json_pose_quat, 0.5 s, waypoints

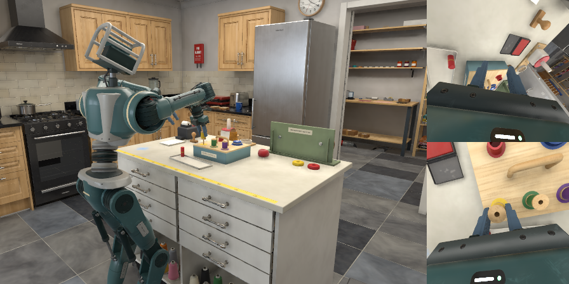R 581 -20 136, 32 -1 -95, 1 -100 1, 31. L 544 198 199, 50 -26 -83, 87 19 46, 40. Base. Camera -676 -1271 512, 71 66 -23, 68 -73 0
{"right": {"position": [0.581, -0.020, 0.136], "rotation": [0.004, 0.987, 0.007, 0.161], "gripper": 0.031}, "left": {"position": [0.544, 0.198, 0.199], "rotation": [0.283, 0.633, 0.717, 0.071], "gripper": 0.040}, "base": [0.000, 0.000, 0.000]}

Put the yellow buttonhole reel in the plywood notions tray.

{"right": {"position": [0.581, -0.020, 0.125], "rotation": [-0.001, 0.987, 0.011, 0.160], "gripper": 0.021}, "left": {"position": [0.544, 0.197, 0.199]}}
